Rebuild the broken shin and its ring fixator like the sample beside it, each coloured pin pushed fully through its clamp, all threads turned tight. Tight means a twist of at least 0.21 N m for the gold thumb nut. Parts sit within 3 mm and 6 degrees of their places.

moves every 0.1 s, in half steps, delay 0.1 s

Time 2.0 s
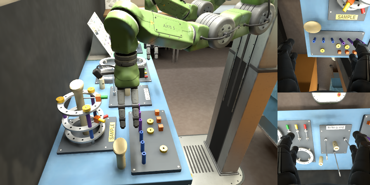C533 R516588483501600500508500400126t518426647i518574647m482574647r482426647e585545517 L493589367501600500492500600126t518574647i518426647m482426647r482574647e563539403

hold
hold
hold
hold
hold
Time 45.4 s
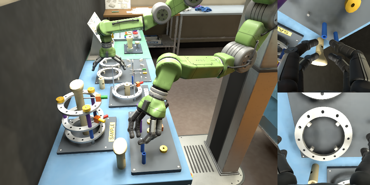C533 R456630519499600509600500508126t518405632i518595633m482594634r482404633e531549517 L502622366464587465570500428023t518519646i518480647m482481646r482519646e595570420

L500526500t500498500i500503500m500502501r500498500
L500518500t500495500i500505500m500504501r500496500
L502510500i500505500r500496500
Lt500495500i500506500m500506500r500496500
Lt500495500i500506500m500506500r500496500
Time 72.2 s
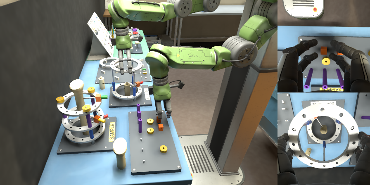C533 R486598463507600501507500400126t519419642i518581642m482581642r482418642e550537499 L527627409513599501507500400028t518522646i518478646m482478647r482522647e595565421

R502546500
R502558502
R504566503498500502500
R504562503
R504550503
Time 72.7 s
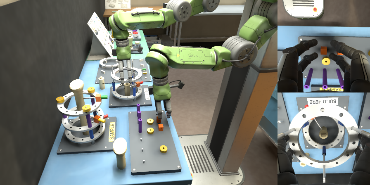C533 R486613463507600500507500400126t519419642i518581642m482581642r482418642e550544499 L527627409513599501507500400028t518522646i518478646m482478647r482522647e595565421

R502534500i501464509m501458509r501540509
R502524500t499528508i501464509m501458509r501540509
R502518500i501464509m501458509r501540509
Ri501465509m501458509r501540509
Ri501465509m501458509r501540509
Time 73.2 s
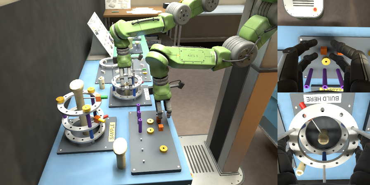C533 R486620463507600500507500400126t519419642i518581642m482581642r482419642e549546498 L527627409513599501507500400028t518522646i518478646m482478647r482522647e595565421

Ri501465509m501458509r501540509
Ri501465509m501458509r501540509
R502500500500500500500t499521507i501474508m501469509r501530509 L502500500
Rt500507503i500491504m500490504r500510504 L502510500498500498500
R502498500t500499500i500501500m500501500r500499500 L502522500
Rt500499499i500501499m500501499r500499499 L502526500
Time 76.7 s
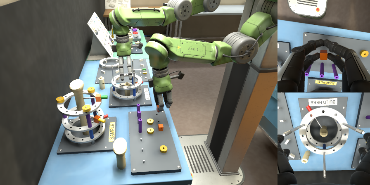C533 R486600463506600500507499400126t519409635i518591635m482590636r482409636e551538499 L526613410513599503525500403000t518506646i518493646m482485647r482515646e594558421

R469416523499500504500t500512508i500489508m500490507r500511508 L484396540500462498500
R444440538499500506500t500512508i500488508m500489508r500512508 L477406555502462498500
R423468550499500506500t500510507i500488508m500489507r500512507 L470420572502464498500
R414492555499500506500t500508505i500488506m500489506r500513505e464488505 L463442586500464500500e464462507
R412506556500500508500t500508503i500488503m500489504r500512503 L457464596500464500500
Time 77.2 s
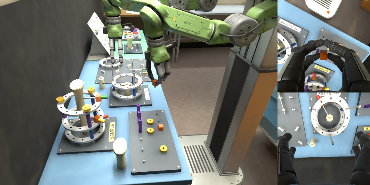C533 R470587473502600499507499400126t519423645i518577645m482578644r482425645e541531501 L519591425512599507555500416000t518506646i518493646m482485647r482515646e588543422

R416524555500500510500t500508501i500487501m500489502r500509501 L456486599502464500500
R423542550498500510500t500506500i500489500m500489501r500511500 L456498601502462500500
R439566541498500510500t500505500i500488500m500488500r500512500 L458516600502462500500
R455584530500500512500t500505500i500488500m500488500r500512500 L459532596502462500500
R471596521500500512500t500510500i500488500m500489500r500512500 L466554583502464500500
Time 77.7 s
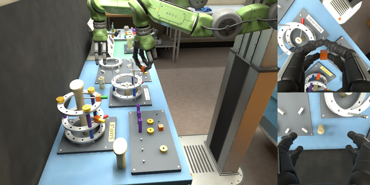C533 R452600484495600498507498400107t519434647i518557647m482559647r482443647e530533504 L507592451510599511579499439000t518506646i518493646m482485647r482515646e576541427

R486598511498500510500t500510500i500488500m500489500r500512500 L474574562502464502500
R495584505498500510500t500509500i500488500m500488500r500512500 L485578536502470502500
R502562502t500508500i500488500m500489500r500512500 L495564515502482502500i500503499
R502536498t500509500i500488500m500488500r500512500 L500538502501492504500
Rt500510500i500488500m500488500r500512500 L502516498t500498499
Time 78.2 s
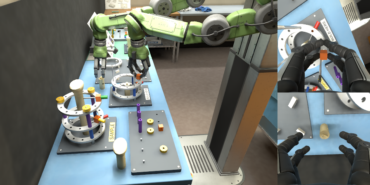C533 R449619486490599497508498400075t519449647i518540647m482543647r482460646e529539505 L503608460507599513590499456000t518506646i518493646m482485647r482515646e573548430

Rt500510500i500494500m500488500r500506500 L502504498
Rt500510500i500495500m500495500r500505500
R504500501t500510500i500496500m500495500r500504500
Rt500512500m500497500
Rt500502499i500495499m500494499r500505499
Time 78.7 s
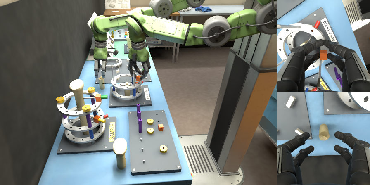C533 R449620485490599497508498400050t519465647i518531647m482532647r482469647e529540505 L503609460506599513590500456000t518506646i518493646m482485647r482515646e574548430

Rt500506498i500488497m500487497r500512497
Rt500501500i500499500m500499500r500501500
Rt500507499i500495499m500495499r500505499
R504498501t500502501i500506502m500506502r500494502
Rm500504501
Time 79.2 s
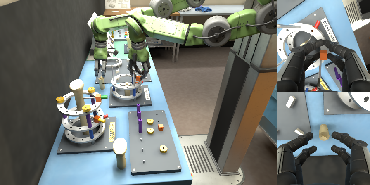C533 R449620485490599497508498400038t519471646i518525646m482525646r482475645e529540505 L503609460506599513590500456000t518506646i518493646m482485647r482515646e574548430

Rt500499501i500505501m500505501r500495501
L502502498502500498500
L503506496
L503508496
L502510498
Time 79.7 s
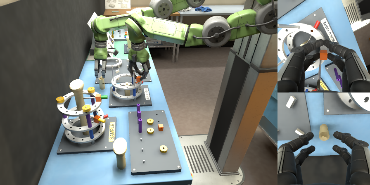C533 R449620485490599497508498400043t519470647i518530647m482530647r482470647e529540505 L503610459507599514590500456000t518506646i518493646m482485647r482515646e573549429

L502510500
L502510500
L502508500
L502508500
hold
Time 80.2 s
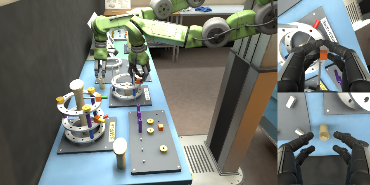C533 R449620485490599497508498400044t519470647i518530647m482530647r482470647e529540505 L503613460507599514590500456000t518506646i518493646m482485647r482515646e573550429

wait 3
Lt500497499i500504499
L504500499
Li500504498
hold
hold
R502510498 L502498498t500499499i500502499m500504499r500496499
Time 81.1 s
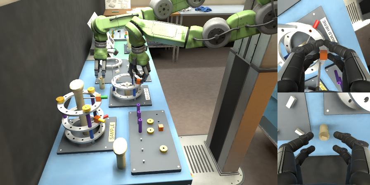C533 R449620485490599497508498400044t519470647i518530647m482530647r482470647e529540505 L503613459507599514590500456000t518506646i518493646m482485646r482515646e574550429

R502520498 Lt500506500i500495500m500500499r500500499
R503532496 Lt500514500i500487500m500495500r500505500
R501534496 L502498500t500515500i500485500m500494500r500506500
R502534498 Li500489501m500494501r500506501
R502526500t500503500i500497500m500497500r500503500 Lm500496500
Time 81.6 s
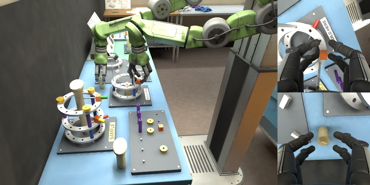C533 R449628485490599497507498400044t519470647i518530647m482530647r482470647e526540504 L503613459507599514590500456025t518521646i518480646m482480647r482520646e574550429

R504516501t500505500i500495500m500495500r500505500 Lm500498500
R504506501t500505500i500495500m500495500 Li500499500
R504500501t500505500i500495500m500495500r500505500
Rt500505500i500495500m500495500r500505500
R504498501t500505500i500495500m500495500r500505500
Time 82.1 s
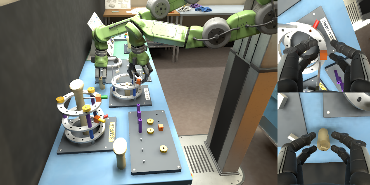C533 R449630485490599497508498400030t519477647i518524647m482524647r482476647e525539504 L503613459507599514590500456028t518522646i518478647m482478647r482522647e574550429

Rt500505500i500495500m500495500r500505500
Rt500505500i500495500m500495500r500505500
Rt500505500i500495500m500495500r500505500
R504496501t500505500i500495500m500495500r500505500
Rt500505500i500495500m500495500r500505500
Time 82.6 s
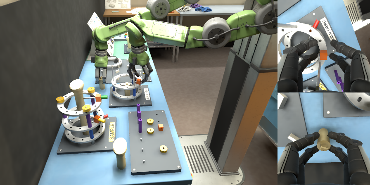C533 R449630485490599497508498400015t519485647i518516647m482516647r482483647e526539504 L503613459507599514590500456028t518522646i518478647m482478647r482522647e574550429

R504496501t500505500i500495500m500495500r500505500
Rt500505500i500495500m500495500r500505500
Rt500505500i500495500m500494500r500505500
Rt500506500i500497500m500494500r500505500
Rt500506499i500500499m500493499r500500499
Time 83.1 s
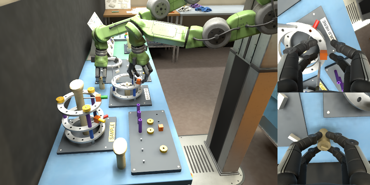C533 R449630485490599497508498400005t519491647i518512647m482512648r482488647e526539504 L503613459507599514590500456028t518522646i518478647m482478647r482522647e574550429

Rt500502499i500497499m500496498r500503499
Rt500506497i500489496m500489495r500510496
Rt499511494i500482492m500483491r500517492
Rt499515493i500478490m500478489r500521490
Rt499514493m500480490
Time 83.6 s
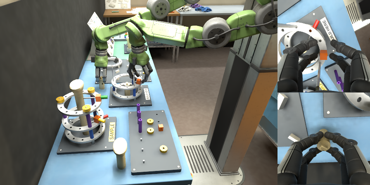C533 R449630485490599497508498400000t519494646i518508646m482507646r482492645e526539504 L503613459507599514590500456028t518522646i518478647m482478647r482522647e574550429

hold
R504488501e496496499 L502490500i500501500m500501500r500499500e496514501
R504474501502498500500e504496501 L502474500t500497499i500507498m500507498r500493498e494506501
R504450499502494500500e514502503 L502446498498506502500t500499501i500502500m500502500r500497500e493492503
R507424497500488500500 L503416494491516504500t500498500i500504499m500504499r500496499
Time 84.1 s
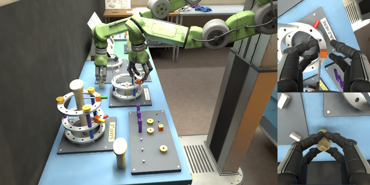C533 R449625485490599498509499400000t520494646i518508646m482506646r482492645e528540504 L503607459507599514589500455023t518520646i518482646m482481646r482518646e574550429

R513406496500482498500 L501402482486522508500t500493498i500510497m500510497r500490497
R520398494500480498500 L499398465486526508500t500499500i500501500m500501500r500499500
R527398487500480498500 L495412442486526508500i500497501m500497501r500503501
R539404479500480498500 L491432419486526509500
R553416468500480498500 L489458402486526509500
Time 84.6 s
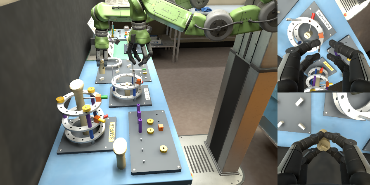C533 R454600482490599496526499403000t520494646i518508646m482506646r482492645e535539505 L502585448500600501578501437021t518519646i518482646m482482646r482518646e574542428

R569434458501480496500 L488484394486526511500
R583458453501480496500 L488514396488526512500
R590482448501480496500 L490542402488524512500
R592504447501480496500 L491568421487524514500
R592520449501480496500 L493590442489526514500
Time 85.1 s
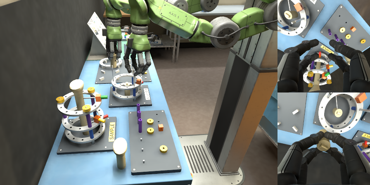C533 R474591471492600496542499409000t520494646i518508646m482506646r482492645e550541503 L498590422489599492562501421022t518519646i518481646m482481646r482519646e578551423

R578542456500480498500e531512496 L497602463489526514500e540572494
R555566470500482498500 L500606478489526516500
R532570484500488498500 L500592490491520515500
R515556495 L500568498496512509500
R504534499 L502540502
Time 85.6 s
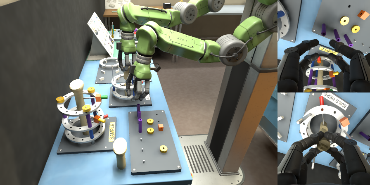C533 R487605464494600496553499415000t520494646i518508646m482506646r482492645e558547503 L497614416477597489546500411022t518519646i518481646m482481646r482519646e588565422

L502518502500502502500
hold
hold
hold
hold
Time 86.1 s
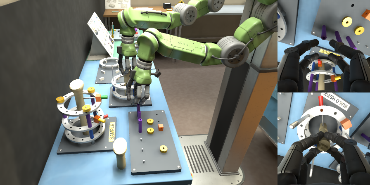C533 R487607464494600495553499415000t520494646i518508646m482506646r482492645e559548503 L497616416477597489545500411022t518519646i518481646m482481646r482519646e589565422

hold
R500500502
L500498502
hold
hold
hold
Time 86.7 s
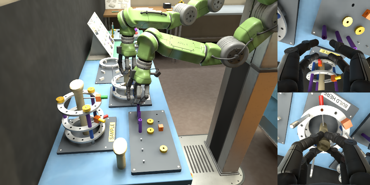C533 R486607464494600495553499415000t520494646i518508646m482506646r482492645e558548503 L497616416477597489545500411022t518519646i518481646m482481646r482519646e588565422

R502500500
R500504498500498498500
R500506498499498496500
R500508500
R502508502
R502510502
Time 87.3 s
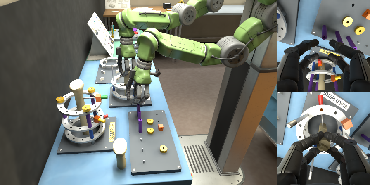C533 R486609463497600495554498416000t520494646i518508646m482506646r482492645e557548502 L497616416477597489545500411022t518519646i518481646m482481646r482519646e588565422

R504512501
R502498500
hold
hold
hold
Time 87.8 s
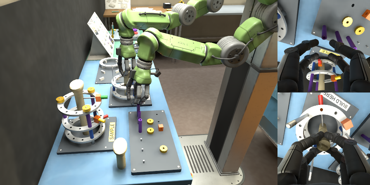C533 R486609463497600495554498416000t520494646i518508646m482506646r482492645e557547502 L497616416477597489545500411022t518519646i518481646m482481646r482519646e588565422

hold
hold
R502494502
R502488502
hold
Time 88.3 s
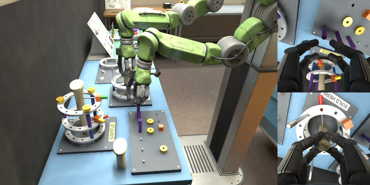C533 R486608463496600495554498416000t520494646i518508646m482506645r482492645e557547502 L497616416477597489545500411022t518519646i518481646m482481646r482519646e588565422

R502494500
hold
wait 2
R502502500
R502504500502498498500
R502506500
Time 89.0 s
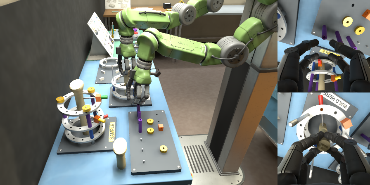C533 R486608463497600495554498416000t520494646i518508646m482506645r482492645e557547502 L497616416477597489545500411022t518519646i518481646m482481646r482519646e588565422

R502508500500500500500
R502510500
R504508503
R504512503
R502498500
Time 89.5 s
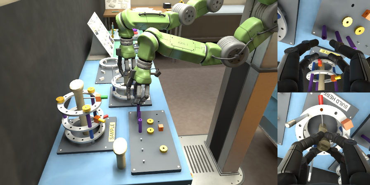C533 R486609463497600495554498416000t520494646i518508646m482506645r482493645e556547502 L497616416476597489545500411022t518519646i518481646m482481646r482519646e588565422

hold
hold
R502500502
hold
hold
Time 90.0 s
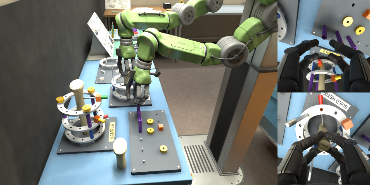C533 R486609463497600496554498416000t520495646i518508646m482506645r482492645e556547502 L497616416477597489545500411022t518519646i518481646m482481646r482519646e588565422

R502492502
R502486502
R502488500
hold
hold
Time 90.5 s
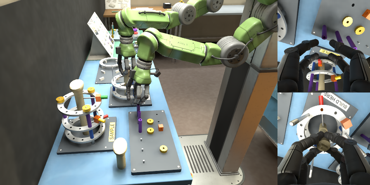C533 R486608463497600496554498416000t520495646i518508646m482506645r482492645e557547502 L497616416477597489545500411022t518519646i518481646m482481646r482519646e588565422

hold
R502498500500496500500
R502498502500490500500
R502500502500486500500
R502500502498484500500
R502502500498486500500
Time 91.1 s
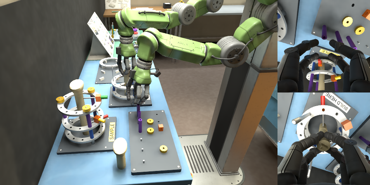C533 R486608463498600495561497421000t520495646i518508646m482506645r482492645e556547502 L497616416477597489545500411022t518519646i518481646m482481646r482519646e588565422

R502506500
R502510500500496500500
R502510502
R502510502
R502508500
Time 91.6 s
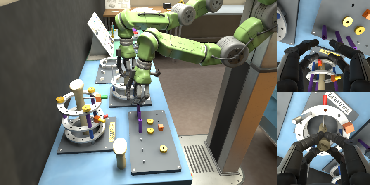C533 R486610463498600495565497424000t520495646i518508646m482506645r482492645e556548502 L497616416477597489545500411022t518519646i518481646m482481646r482519646e588565422

R502506500
hold
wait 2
Rt499510495i500484492m500485493r500515493
Rt499499498i500496496m500498497r500503497
R502496500t499487501i500510500m500512501r500490501
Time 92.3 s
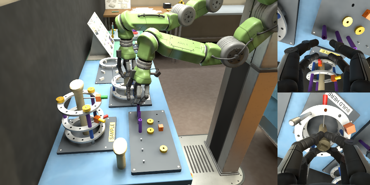C533 R486611463498600495564497424000t520494646i518508646m482506646r482492645e556548502 L497616416477597489545500411022t518519646i518481646m482481646r482519646e588565422

Rt499483501i500515501m500517501r500485501
Rt498483501i500517502m500518502r500484502
Rt498488500i500510501m500510501r500486501
Rt499495499i500504500m500503500r500493500
R502484502t500501500i500499500r500499500
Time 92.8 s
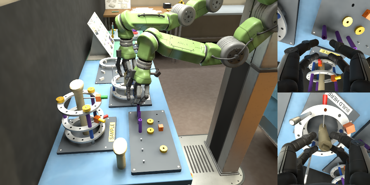C533 R486611463498600495564497424033t518474646i518524647m482524647r482475647e556548502 L497616416477597489545500411022t518519646i518481646m482481646r482519646e588565422

R502464502i500499500r500503500
R502434500
R501412504500502500500i500498500m500498500r500502500
R487424526500512498500r500501500
R467458553502522498500t500505499i500492498m500492498r500507498
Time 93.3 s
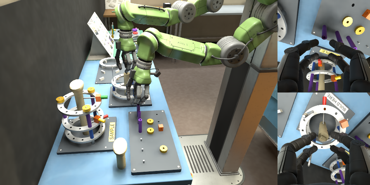C533 R486597464497600494564497423030t518476646i518522647m482523646r482477647e555542502 L497616416477597489545500411022t518519646i518481646m482481646r482519646e588565422

R446500569502528498500t500503500i500499500m500498500r500503500
R437528573502530498500t500505499i500493498m500493498r500507498
R458546581502532498500t500500501i500502501m500502501r500499501
R489552588504530501500
R529550589502528500500
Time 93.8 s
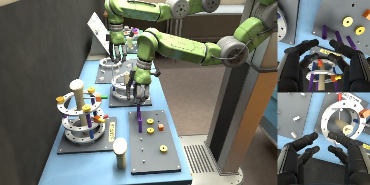C533 R474601482499600497541498409021t518480646i518518646m482518646r482481646e549542508 L496616416477597489545500411022t518519646i518481646m482481646r482519646e588565422

R559542585502524500500
R576536578502520500500
R584534571502516498500
R585536567502514498500
R585536564502514498500
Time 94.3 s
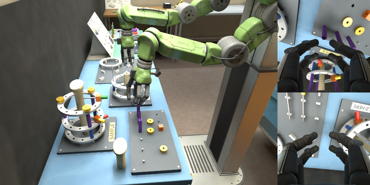C533 R490611503498600498524499403024t518479647i518520647m482520646r482480647e569550517 L497616417477597489545500411022t518519646i518481646m482481646r482519646e588565422

R586538562502514498500
R586540562502516498500
R583550557500516498500
R576556549500516498500
R551554532502512498500
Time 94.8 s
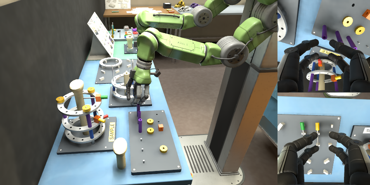C533 R511622519499600499510499401024t518479647i518520647m482520646r482480647e590555520 L497616416477597489545500411022t518519646i518481646m482481646r482519646e588565422

R524544513502506498500
R506526501
hold
hold
hold
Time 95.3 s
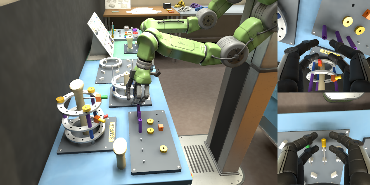C533 R515630522500600500506500400024t518479647i518520647m482520646r482480647e592556520 L497616416477597489545500411022t518519646i518481646m482481646r482519646e588565422

hold
hold
R500512502
R500524502
R500528502500498500500
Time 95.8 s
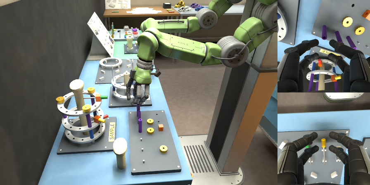C533 R515632522500600500506500400024t518479647i518520647m482520646r482480647e591557520 L497616417477597489545500411022t518519646i518481646m482481646r482519646e588565422

R502526500t500504500i500497500m500498500r500503500
R502518500t500506500i500495500m500495500r500505500
R502510500t500506500i500495500
R500502500t500506500i500495500m500495500r500505500
Rt500506500i500495500m500495500r500505500
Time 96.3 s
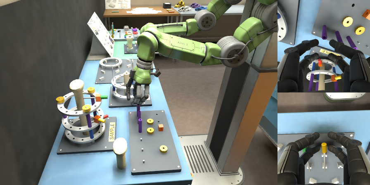C533 R515637522500600500507500400014t518485647i518516647m482516647r482484647e591559520 L497616417477597489545500411022t518519646i518481646m482481646r482519646e588565422

Rt500506500i500495500m500495500r500505500
Rt500506500i500495500m500495500r500505500
Rt500506500i500495500m500500499r500500499
Ri500495500m500500499
Ri500495500
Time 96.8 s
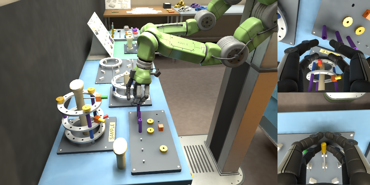C533 R515637522500600500507500400000t518494647i518509647m482513647r482486647e591559520 L497616416477597489545500411022t518519646i518481646m482481646r482519646e588565422

Rt500504498i500495498m500493498r500507498
Ri500495497r500508498
hold
hold
R502482500500502500500 L502486498
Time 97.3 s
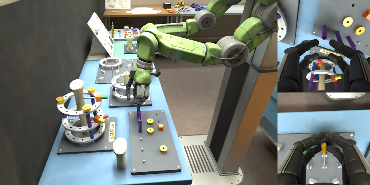C533 R515637522500600500507500400000t518495647i518508647m482513647r482487646e591559520 L497616417477597489545500411022t518519646i518481646m482481646r482519646e588565422

R498462498 L503472494
R488436489500506502500 L503458472
R479418482500508502500 L506454446
R469408472500510500500t500502498i500496498 L507462422
R463406462500510500500e462476497 L508476408
